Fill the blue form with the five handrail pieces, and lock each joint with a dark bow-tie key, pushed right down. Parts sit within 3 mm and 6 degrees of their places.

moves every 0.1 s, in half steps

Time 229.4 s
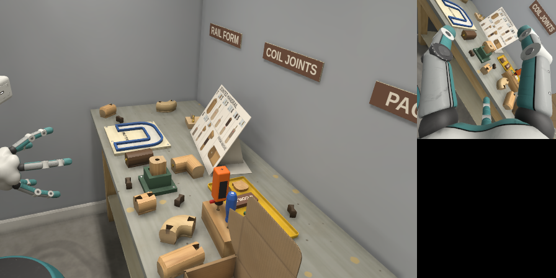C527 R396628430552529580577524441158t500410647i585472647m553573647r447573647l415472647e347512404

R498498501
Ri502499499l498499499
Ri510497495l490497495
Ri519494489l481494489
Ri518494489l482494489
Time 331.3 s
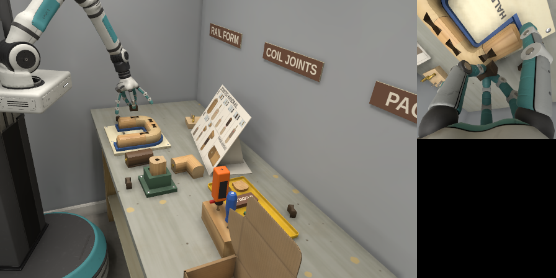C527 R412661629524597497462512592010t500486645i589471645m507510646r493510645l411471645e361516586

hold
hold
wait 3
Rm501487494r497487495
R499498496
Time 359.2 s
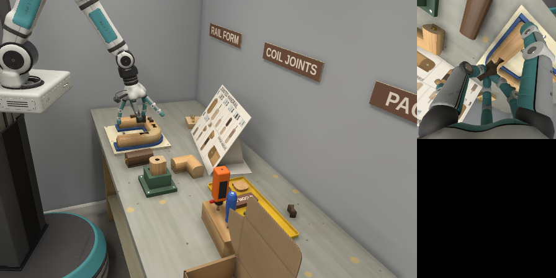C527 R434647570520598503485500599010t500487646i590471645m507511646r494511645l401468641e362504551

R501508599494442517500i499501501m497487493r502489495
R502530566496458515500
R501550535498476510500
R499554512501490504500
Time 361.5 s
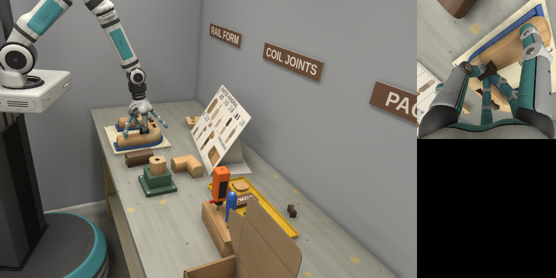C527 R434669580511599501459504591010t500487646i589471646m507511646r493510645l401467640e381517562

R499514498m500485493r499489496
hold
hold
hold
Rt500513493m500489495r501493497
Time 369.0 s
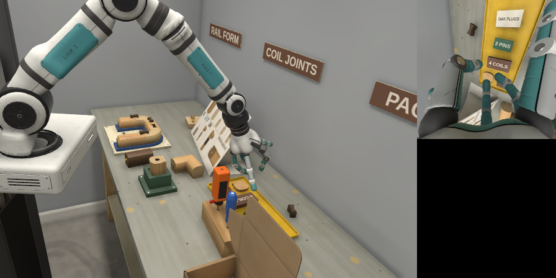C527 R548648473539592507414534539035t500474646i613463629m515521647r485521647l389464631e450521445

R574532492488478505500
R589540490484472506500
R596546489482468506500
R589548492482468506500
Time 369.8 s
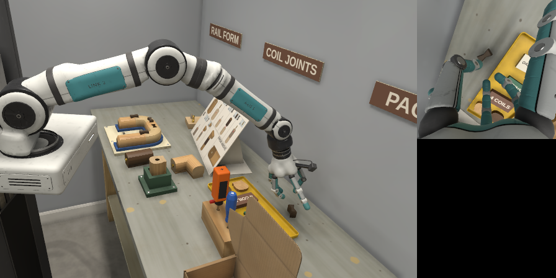C527 R578667471530595501405530499035t500474646i613463629m515521647r485521647l389464631e473557448

R513532497
R507518498
hold
R498498500
hold
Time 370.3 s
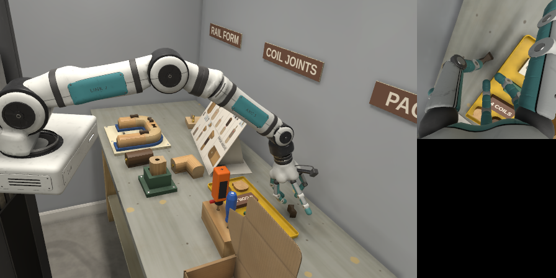C527 R581672471530595501405530499035t500474646i613463629m515521647r485521647l389464631e475563448

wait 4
R498496500
hold
hold
hold
R502514499t500502501m499498500r501498500
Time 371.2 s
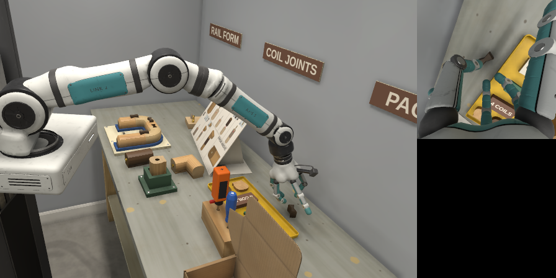C527 R581672471531595501405531499035t500474646i613463629m515521647r485521647l389464631e475563448

R509530498t500503499i499500501m498497499r502497499l499500499
R513546499500502500500t500500501i500501500m499499500r501499500l498500498
R516552500t500502499m499498499r501499499
R514546502t500500501i501500499m501500500r500500501l497499497
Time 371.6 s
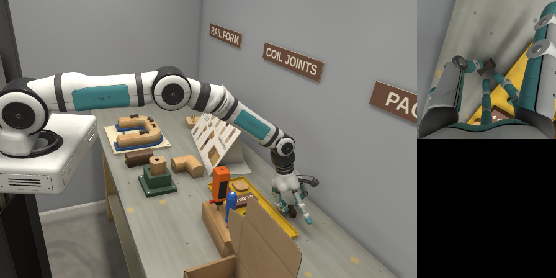C527 R584682471530595500405530499031t500476646i611464631m513519646r486519646l390464632e477574448

R510530501499500498500
R502514499
Rl497499497
hold
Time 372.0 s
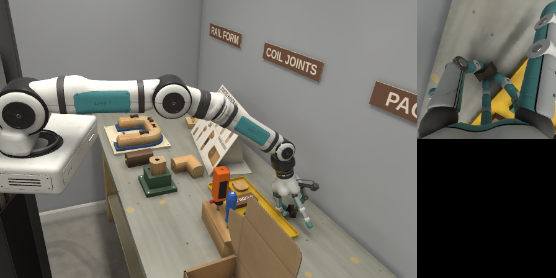C527 R585686471531595500405531499031t500476647i611464631m514519646r486519647l389464631e477580449

hold
Rt500503499m499500500r502498499l498499498
Rt500506499m497497500r504495499
hold
Rt500504500m497497500r503496500
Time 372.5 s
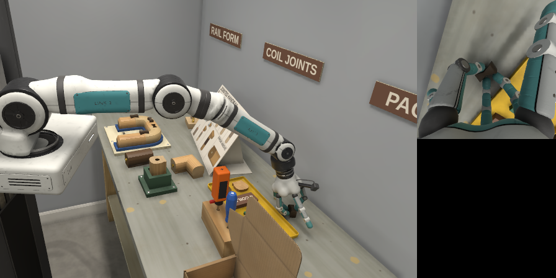C527 R585686471531595500405531499022t500482646i611464631m512516646r489515646l388463630e477580449

Rt500504500m497496500r503496500
Rt500504500r503496500
Rt500504500m497496500r503496500
Rt500499500m497496500r500500499
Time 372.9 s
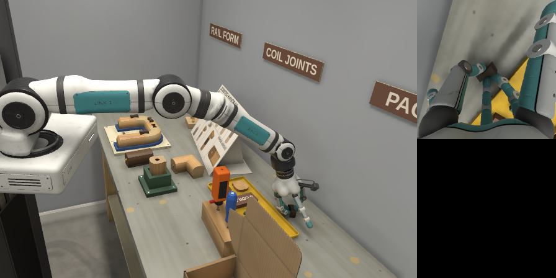C527 R585686471531595500405531499016t500484647i611464631m509514647r492513647l388463630e477580449

Rt500504498i501499499m498497498r502496498
Rt500510494i499500501m496494495r505492495l502501502
Rt500516491i495501504m494491493r507488493l506502505
Rt500516490i493503506m495490493r507488492l508503507
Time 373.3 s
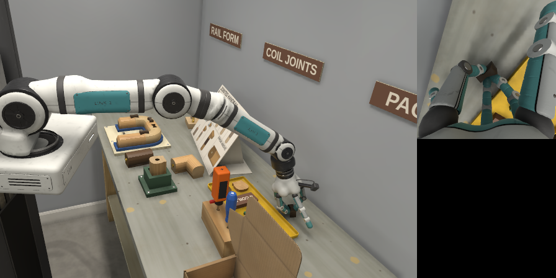C527 R585686471531595500405531499011t500486645i610464632m507512645r493511646l390464632e477580449

R499494498t500514491i493502506m496490494l508503506
R499480498t500513492i494502505r505487492l505502504
R496460499i494502505
R489440503502500500500
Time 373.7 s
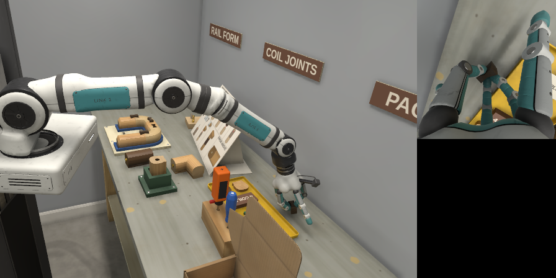C527 R585682471531595500405531499010t500487645i602467638m507512645r494511646l400468640e477576449

R476430506504500501500
R453434515506498500500
R430442521507496498500
R416444528509494498500r504486492l501500500
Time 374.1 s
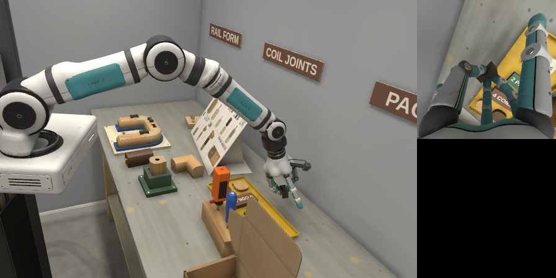C527 R576669475532595504405532499010t500487645i600468640m507512645r494511646l400468640e472555449

R402444535511494499500
R393446541513494499500
R389448546511492499500
R391454555510492501500m497489495
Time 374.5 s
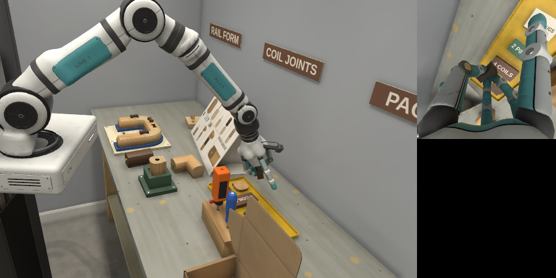C527 R554657485534593514406535497010t500487645i600468640m507512645r493511646l405469643e459532450

R393460561510494501500
R396466568508494500500
R396472575506492500500
R399478579506492501500
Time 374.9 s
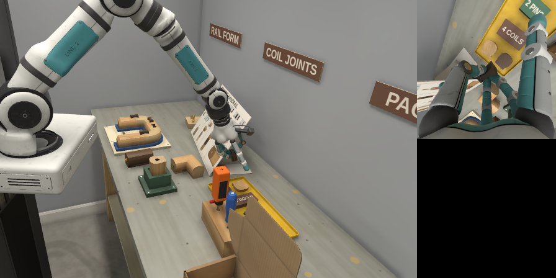C527 R528649502534592522407536494010t500487645i600468640m507511645r493511646l406469644e445520454

R404480583506494501500m498489494r503485492
R409482588505494503500
R411484591505492505500
R412486593505490505500
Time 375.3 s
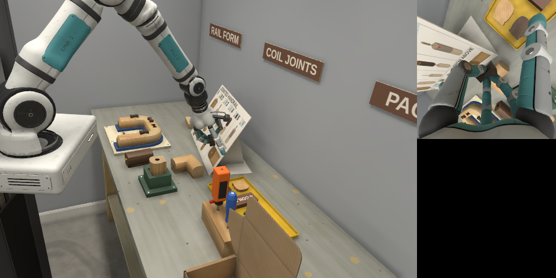C527 R510646520531591526407534491010t500487645i600468640m507511645r493511646l406469644e434515460

R414488594504492507500
R415490596502492507500
R417490598502490507500
R419492599502490507500
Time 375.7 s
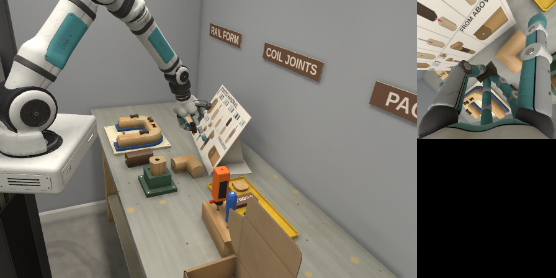C527 R492644542525592529406530485010t500487645i600468640m507511645r493511646l406469644e427515468

R417494596500492508500
R417496596499492506500
R415500596497490505500m499489494r502485492
R414504595493490504500
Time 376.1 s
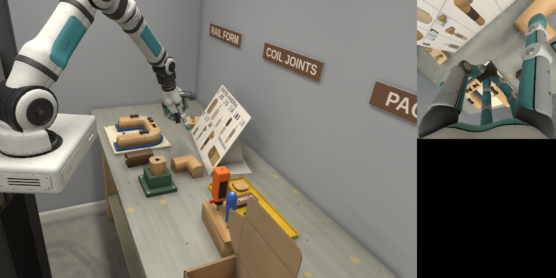C527 R471644566518594528406525477010t500487645i600468640m507511645r493511646l406469644e422519478

R412506595489490503500
R410510593485488502500
R409514590481488501500
R412518585479490501500
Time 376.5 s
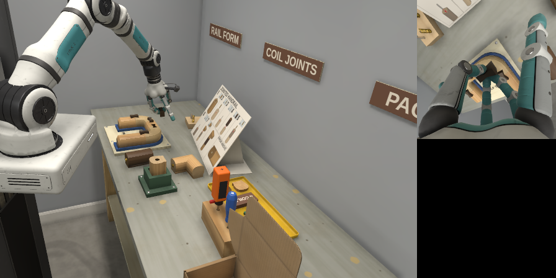C527 R451647587515597516408520466010t500487645i600468640m507511645r493510646l406469644e415530492

R420522577481490501500t499513492m500489495
R437528562485492502500
R459540541489494501500
R477548519
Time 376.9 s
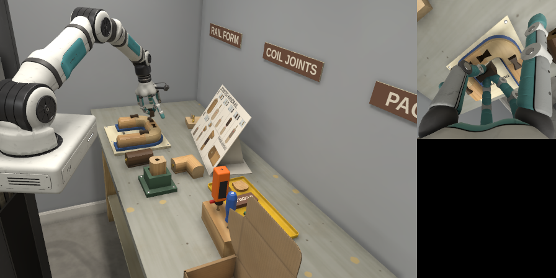C527 R439655599514599506410515460010t500486645i600468640m507511645r493510646l406469644e410547504

R493546504
R498532500
R500516498
Rt499514492m501489495r501485492
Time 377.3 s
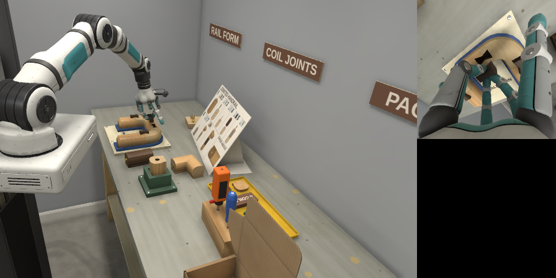C527 R439661600514599507410515460010t500486645i600468640m507511645r493510646l406469644e410552507

R499498498
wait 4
R501498496
Rt499514492m502490496r500484492
hold
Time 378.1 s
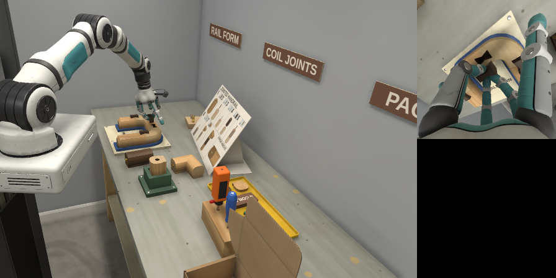C527 R439662599514599507410515460010t500486645i600468640m507511645r493510646l406469644e410552507

hold
R512506503498498501500
R523516508495498503500
R523520508497498503500
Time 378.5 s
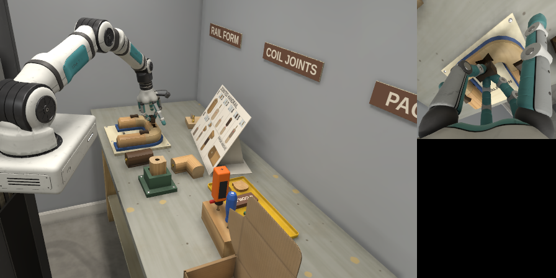C527 R440663600513599505410514459010t500486645i600468640m507511645r493510646l406469644e411556508

R514518503
R504518499
R500516498500500500500
R499514498
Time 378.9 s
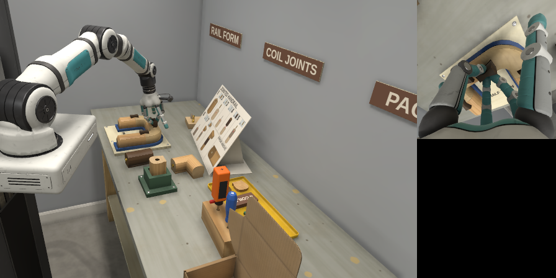C527 R443667601512599505410512458010t500486646i600468640m507511645r493510646l406469644e413561509

R499512498t499515491m503490496
R499510498
R500510498
hold
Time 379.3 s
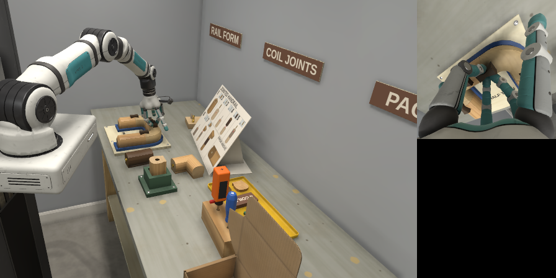C527 R443671601511599504410512458010t500486645i600468640m507511645r493510646l406469644e413563510

hold
hold
Rt500508496m501496498r501493496l497499498
Rt500499500m500499500r500499500l499500500
Rm500501500r499500500
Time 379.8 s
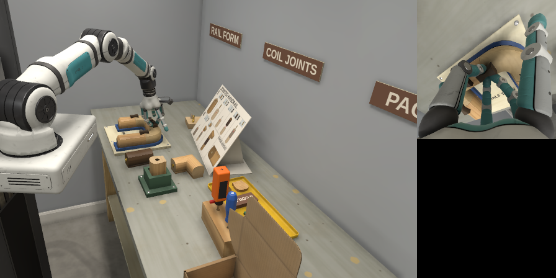C527 R443671601511599504410512458011t500486646i600468640m507511645r493511646l406469644e413563510

Rm501501500r499500500
Rt500500499r499501500
Rt500499500i501500499m502501500r498501500
Rt500495500i503499498m504504500r495506500l496498497
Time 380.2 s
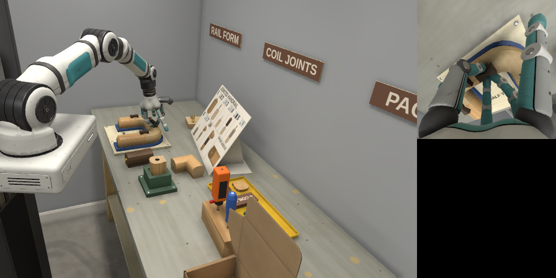C527 R443671601511599504410512458014t500483646i600468640m508513645r492512646l405469643e413563510

Rt500494500i508497494m506506501r494507500l490497493
Rt500495500i508497493m504505501
Rt500498501i508497493m502502501r498502501l491497493
R497492497i507498494l492497494
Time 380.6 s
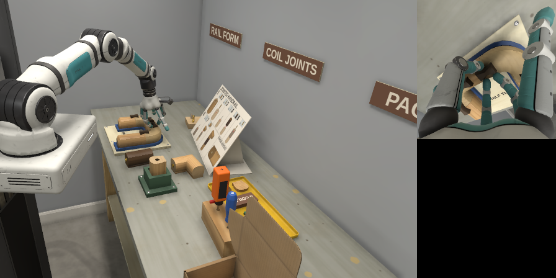C527 R443671601512599504410512458028t500478646i606465636m513518646r487518646l396466637e413563510

R497480497i507498493l493497493
R489474493i504499497l494498494
R480480489i503499497
R478496488i503499497l498499498
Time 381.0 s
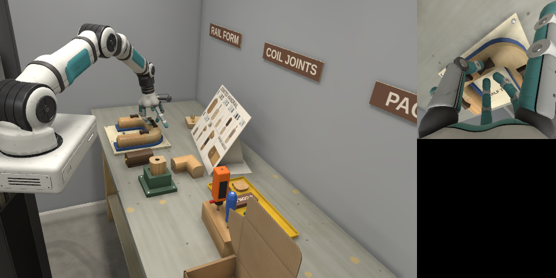C527 R442668601512599505410512458028t500478647i610464632m513517646r487518647l392465633e412559509

R484510490
R491512494
hold
Rl496499496
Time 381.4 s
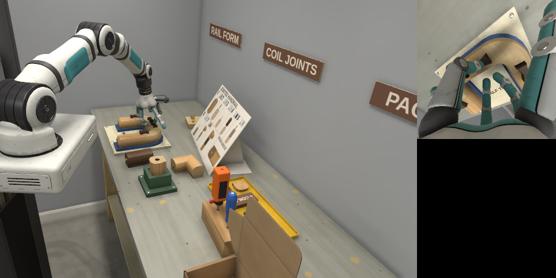C527 R439669599512599505410513458027t500478647i613463629m513517646r487518647l392465634e411558509

hold
hold
R497486495t500496500m502503500r498503500
R493466494t500492499m504506500r496506500
R492442492504500501500t500490499m506508500r494508500
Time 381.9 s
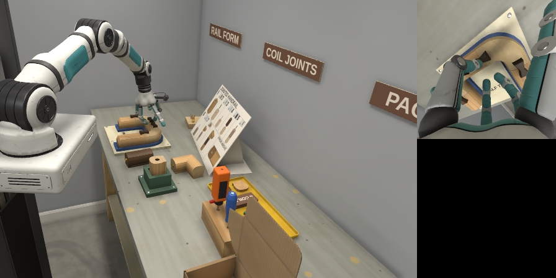C527 R438664599512599505410513458036t500473646i613463629m515521646r485521646l392465634e410555508

R491426485510500501500t500489500m507510500r493509500
R492424475520498501500t500489500m507510500r493510500
R492428465529498501500t500489500m507510500r493510500
R492432459532498502500t500489500m507510500r493510500
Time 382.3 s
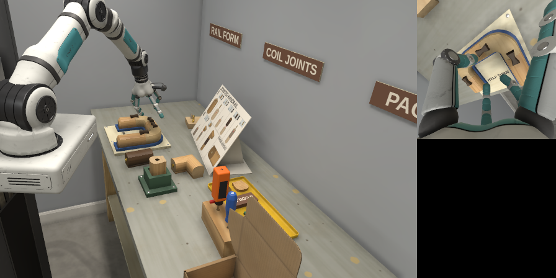C527 R436648594511597522411519460063t500459646i613463629m523532646r477532647l392465634e409535498

R493436457529498501500t500491500m506508500r494508500
R494444457523498500500
R493456463519500499500
R495468472515500500500
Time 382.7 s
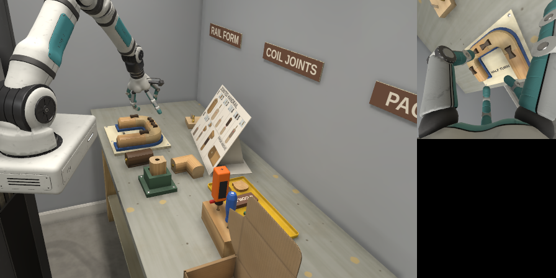C527 R435638587511592538411526463078t500452646i613463629m528538646r472538647l392465634e407519484

R498482483
R500492492502500500500
hold
hold
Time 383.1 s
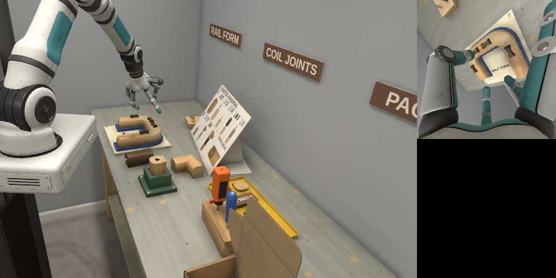C527 R435636585511591541411527463079t500452646i613463629m528538646r472538647l392465634e406516481

hold
hold
hold
hold
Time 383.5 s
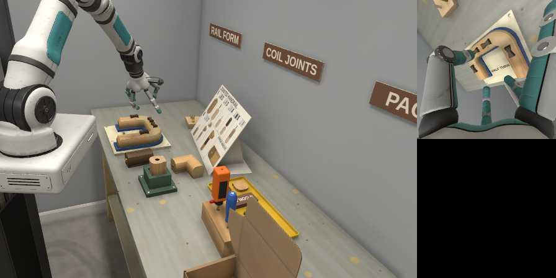C527 R435636585511591541411527463079t500452646i613463629m528538646r472538647l392465634e406516481

hold
hold
hold
hold
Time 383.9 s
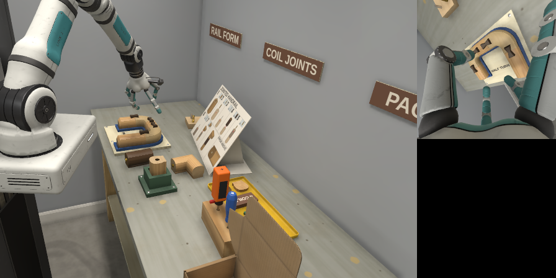C527 R435636585511591541411527463079t500452646i613463629m528538646r472538647l392465634e406517481

done
